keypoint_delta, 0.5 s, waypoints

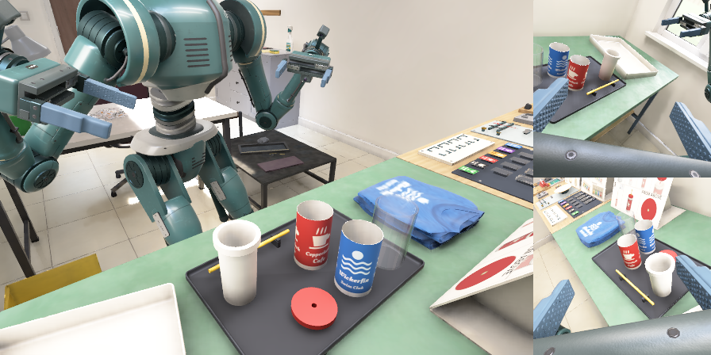R -214 126 428, 92 39 11, 10 3 -99, 110. L 89 148 825, -32 19 -93, -95 -13 29, 110. Base. Camera 435, 0 47 88, 100 0 0

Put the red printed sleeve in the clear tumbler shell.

R499500500501500500500500500 L500500500 B560431501
